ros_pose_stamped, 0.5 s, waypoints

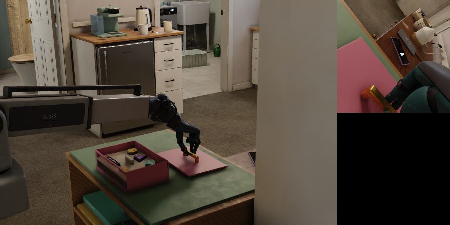R 864 80 856, -4 -24 -97, 98 -17 0, 10, tips 15 35 122, 23 60 122, 7 59 123, -8 29 69, -17 30 60. Base. Camera -325 -1131 1554, 64 71 -30, 74 -67 -3
pose: {position: {x: 0.8642, y: 0.0805, z: 0.8562}, orientation: {x: 0.760, y: 0.638, z: -0.094, w: 0.080}}
gripper: {position: 0.0096}
thumb: {thumb_x: 0.0155, thumb_y: 0.0348, thumb_z: 0.1216}
index: {index_x: 0.0231, index_y: 0.0598, index_z: 0.1223}
middle: {middle_x: 0.0066, middle_y: 0.0591, middle_z: 0.1232}
ring: {ring_x: -0.0080, ring_y: 0.0287, ring_z: 0.0694}
little: {little_x: -0.0165, little_y: 0.0301, little_z: 0.0603}
base: {forward: 0.0000, left: 0.0000, turn_left: 0.000}

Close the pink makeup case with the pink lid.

pose: {position: {x: 0.8327, y: 0.0908, z: 0.9444}, orientation: {x: 0.760, y: 0.638, z: -0.094, w: 0.080}}
gripper: {position: 0.0000}
thumb: {thumb_x: 0.0166, thumb_y: 0.0466, thumb_z: 0.1168}
index: {index_x: 0.0230, index_y: 0.0567, index_z: 0.1213}
middle: {middle_x: 0.0058, middle_y: 0.0523, middle_z: 0.1204}
ring: {ring_x: -0.0079, ring_y: 0.0284, ring_z: 0.0641}
little: {little_x: -0.0167, little_y: 0.0314, little_z: 0.0571}
base: {forward: -0.0002, left: -0.0001, turn_left: 0.000}
